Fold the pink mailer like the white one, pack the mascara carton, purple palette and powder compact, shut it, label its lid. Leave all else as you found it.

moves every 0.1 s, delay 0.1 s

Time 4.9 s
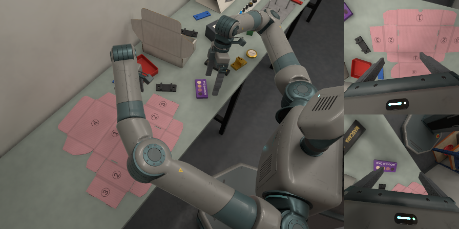C560 R543729423490596475513477404128e607699492 L463718392500600500467500406128e486662311

R489493473508490502500e460477493
R491493476509490502500e462475491
R492493478509491502500e467473491
R494493481509491502500e470472489
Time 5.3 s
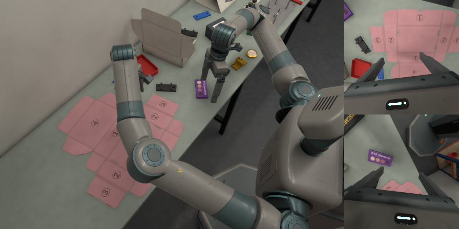C560 R540727415490598485525488404128e593690489 L463718392500600500467500406128e486662311

R495493483510492502500e472470488
R496493486510493502500e475470487
R496493488510494502500e477471487
R497493490509495501500e480473487
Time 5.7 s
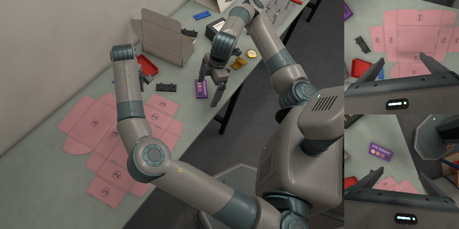C560 R538725410489599496534500406128e584679484 L464718392500600500467500406128e486662311

R498494492509495501500e483473487
R499494493509496501500e486474488
R499495494508497501500e488477488
R499495496507498501500e490480489
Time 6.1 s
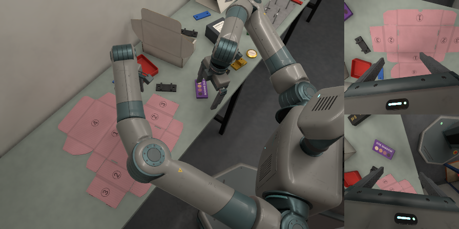C560 R537724408488599506539511408128e578669480 L464718392500600500467500406128e486662311

R499495497506498501500e493483491
R500495498505498501500e494486492
R501497498504498501500e496490494
R501497498503499501500
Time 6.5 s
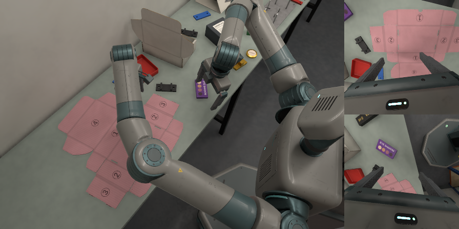C560 R536722407487598513541517410128e576663477 L464718392500600500467500406128e486662311

hold
R500498499501500500500
R500499499
hold
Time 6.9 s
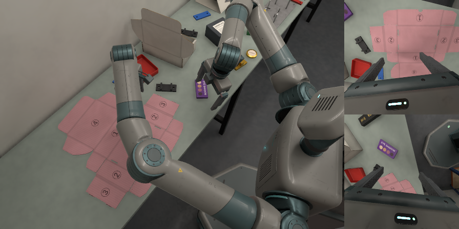C560 R536722407486598514541519411128e575662476 L464718392500600500467500406128e486662311

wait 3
R502498498
R502498497
hold
hold
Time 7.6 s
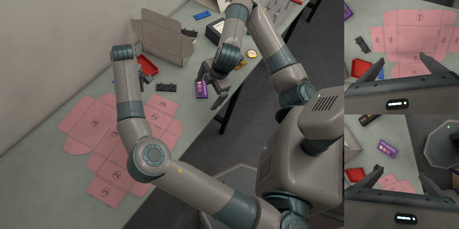C560 R537722407486598514541518411128e575661476 L464718392500600500467500406128e486662311

hold
R492505484502494501496 L502509487500501500496
R482511469503489501491e461497476 L503520473500503500489
R471517451505483502500e442496461 L504532458500504500500
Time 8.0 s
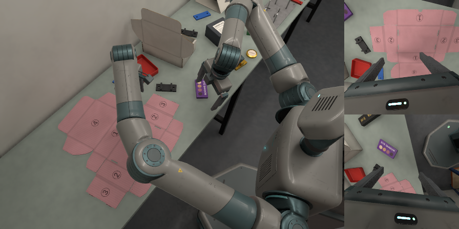C560 R535723404485598514544520412119e569661472 L464719390500600499466499406117e484663306

R465520443506480502494e436498452 L504537451501505500493
R463522438506478503500e434503446 L506540448500506500500
R463522437505477503495e438508443 L507540448500506500494
R463523436505477503500e442512441 L507540448500506499500
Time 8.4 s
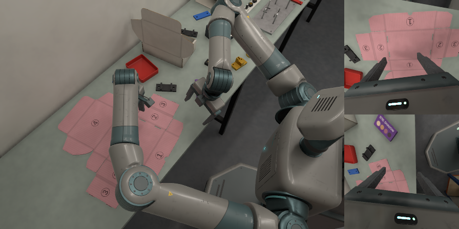C560 R523730385480596517563527427108e546660454 L465733373499600500460500408104e477669287

R463524437505477503496e448516440 L506540450500506499496
R465530441505479503500e455520444 L505535455500505499500
R469536448504481502500 L505528464500504500500
R480541466503487502500 L504516478
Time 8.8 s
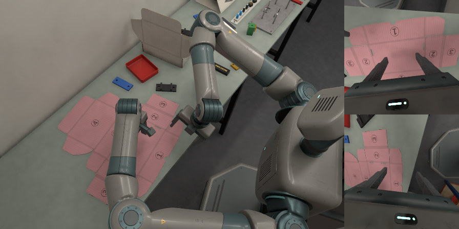C560 R510740363473595517579532448104e529666433 L467747356500600500454500411100e475676270

R490541483 L503507490
R498529496
L501499501
hold
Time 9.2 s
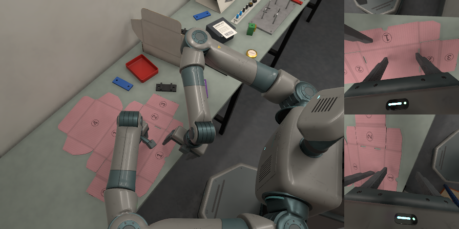C560 R505753357470594517583534456104e524674428 L467750352500600500453500412100e475677267

hold
hold
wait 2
R501499502
L501498500
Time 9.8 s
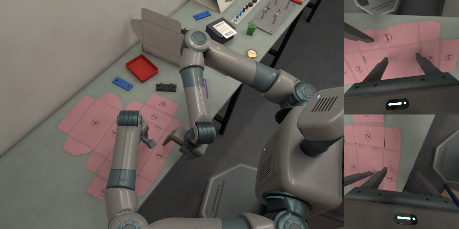C560 R506753357470594517583534456104e524674428 L467750352500600500453500412100e475677268

hold
hold
hold
R500507500 L501503500
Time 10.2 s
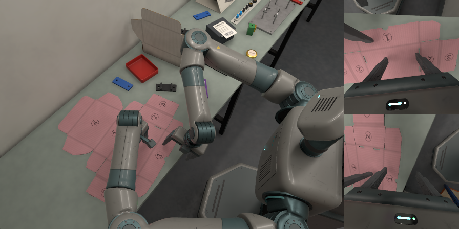C560 R506753357470594517583534456104e524674429 L467750352500600500453500412100e475677268

R500515500 L501506500
R501520500 L501506500
R501518500 L501503500
R501513500
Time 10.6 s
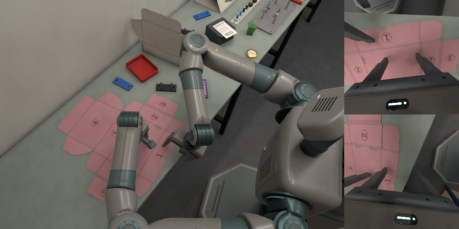C560 R505759357470594517583534456104e523678428 L467752352500600500453500412100e474678268

R502509499
R505505497
R509503493499499500500
R515503489499499499500
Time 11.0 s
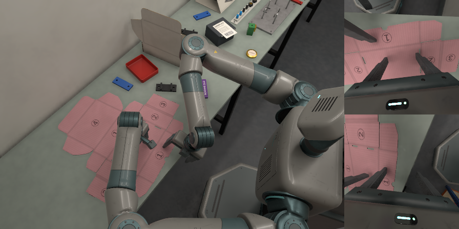C560 R506761357469593517582536456105e522680427 L467752352500600500453500412100e474678268

R520503486
R523503484
R525503483
R525502482
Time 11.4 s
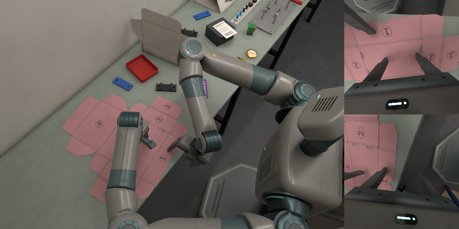C560 R512761352468593517582537456105e520679421 L467752352500600500453500412100e474679268

R524502482
R521502485
R518503488
R513502492
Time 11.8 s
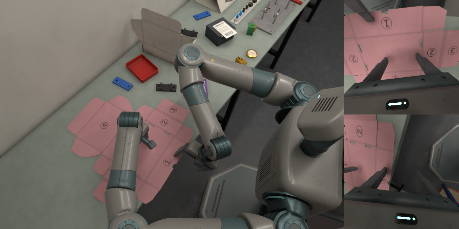C560 R519761346468593517582536456105e518679414 L467752352500600500453500412100e474679268

hold
hold
hold
hold
L500499505500504500500
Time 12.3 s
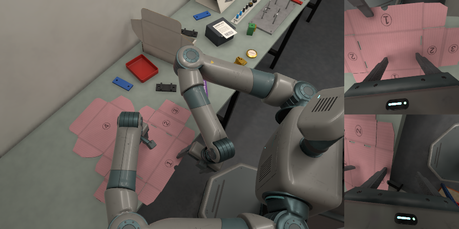C560 R520761345468593517582536456105e517679412 L467752352500600500453500412100e474679268

R503502499 L500499509500507499500
R506502497 L500499509
R509502494 L500499505500503500500
R513502492
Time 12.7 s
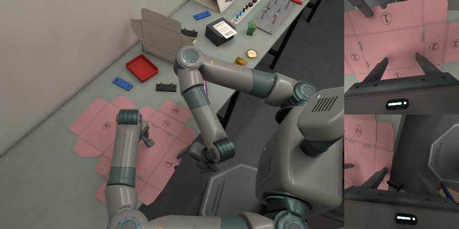C560 R521761345468593517582536456105e517679411 L467752355501600500448500415100e474679270

R514503491 L501499500
R510503493
hold
hold
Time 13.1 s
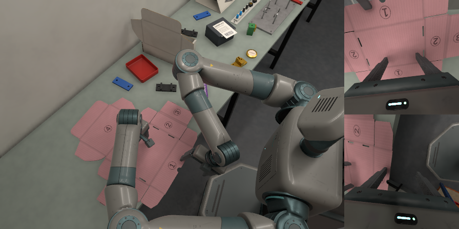C560 R524761342468593517582536456105e516679408 L467752355500600500447500415100e474679270

hold
R502495500 L501505500
R500489501500500499497 L502511500
R491489507501501502500 L502514500
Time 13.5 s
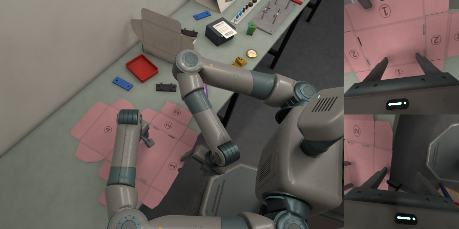C560 R524760342469594517583535456102e516679408 L467753355500600500448500415100e474680270

R481493512503503506481 L502512500
R474498517504504508500 L501509501
R471500518505504509479 L501506501
R473499517505503508500 L501506501
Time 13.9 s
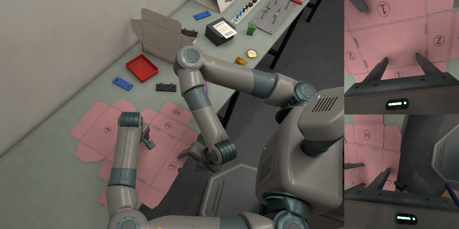C560 R516758347462590522578544455062e517676410 L467756355500600500448500415100e474682270

R476497514503502506488
R484489509497500501500
R492481504491498496500
R496474503487497492500
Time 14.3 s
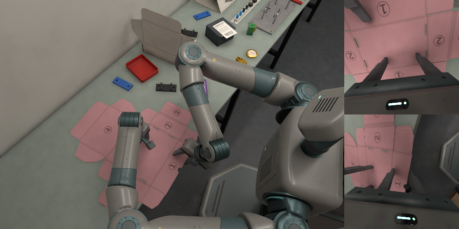C560 R509756351461589521577545454050e520675417 L467756355500600500448500415100e474682271

R494473503485497491494
R490474505484497491500
R485478506484498490491
R481485508484498490500
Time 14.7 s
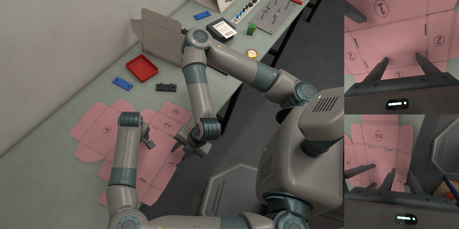C560 R507747352471596503583526450036e527675434 L467756355500600500448500415100e474682271

R479492508484499491488 L502506500
R482499507486499493500
R487502505488500494500e513520525
R492503503
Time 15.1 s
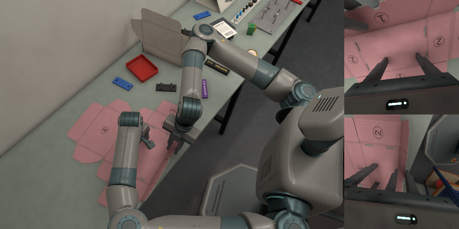C560 R501745354482597485585508449025e533683447 L467756355500600500448500415100e474682270

hold
hold
R499500500500500500475
hold
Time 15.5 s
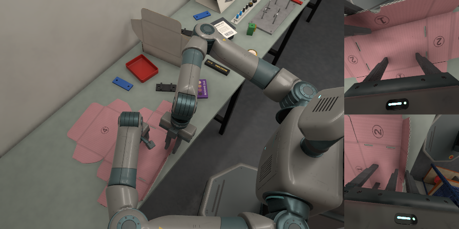C560 R500746355483597482585505448009e534684448 L467756355500600500448500415100e474682270

hold
hold
hold
hold
L496497492
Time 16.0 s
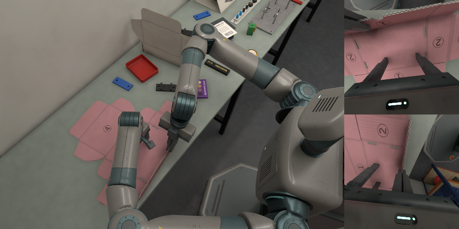C560 R499745355482597482586506449002e534683448 L467756355500600500448500415100e474682271

L492487484
L489476471
R502502498500502499500 L493466465501501501497e506482467
R502502498500503500500 L503463463500502501497
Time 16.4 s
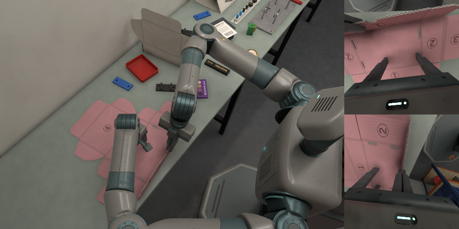C560 R499745355483597482586506449002e534683448 L464751349500600500448500415100e475679262

R501502497500504499500 L513463465500504501495
R500502497499505499500 L520465467500505501500
R499502497499506499500 L523468467501506501494
R498502497499506499500 L524476465501506502500
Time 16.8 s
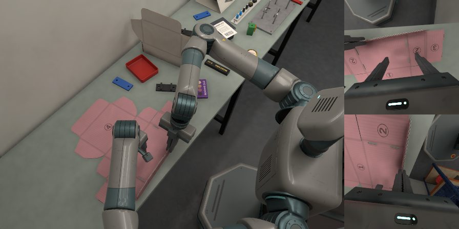C560 R499745355482597483583506445002e533683447 L468739336498600501443500418088e478672249

R498502497499506500500 L525485463501506501493
R498502497499506500500 L522493466501506501500
R499502498499505500500 L518498471500505501500e510500470
L511500482
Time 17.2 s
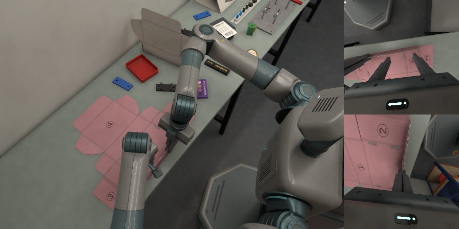C560 R498745354481597485580506440002e532682446 L476734324496600503438500422081e482671236

R501502499499502499500 L506500492500501500500
hold
hold
hold
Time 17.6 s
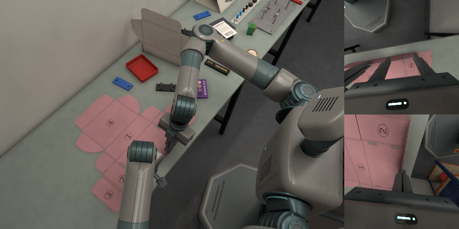C560 R497745354481597485579506439002e532682446 L478734320496600504436500423081e483671233

L501509501
L502519502500499500496
L502531501
L501535501499501500500
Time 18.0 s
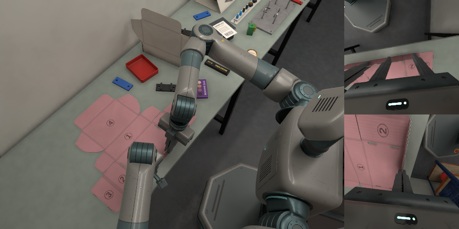C560 R497745354481597485579506439002e532682446 L478740321496600503437500423077e482674234

L495529503499510500500
L491520507500521501506
L489509510500531501500e496507507
L490503513501536501500
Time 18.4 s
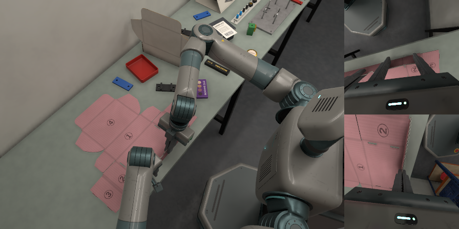C560 R497745354481597485578506438002e532682446 L475748322496600504422500437083e481679235

L494500516501539500500
L497500519502540500497
L503500521504540500500
L509500524505540500490
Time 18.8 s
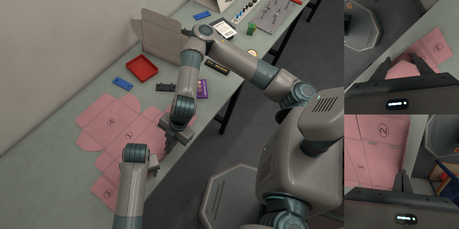C560 R497745354481597485578506438002e532682446 L474748328499600507402501481080e479682239

L514499523507540500500e496508508
L518499521508540500479
L520498517509539500500
R502502499 L520498513508538501490
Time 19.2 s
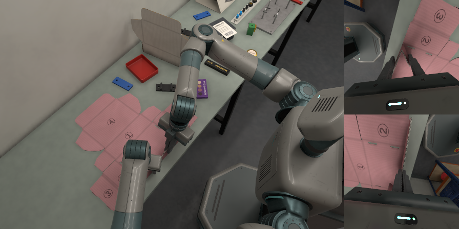C560 R497745354481597485578506438002e532682446 L479748336505599515404500529049e478685241

L517498508507533502478
L512498504505527502477
L507499501503517502500
L503499500502508501484
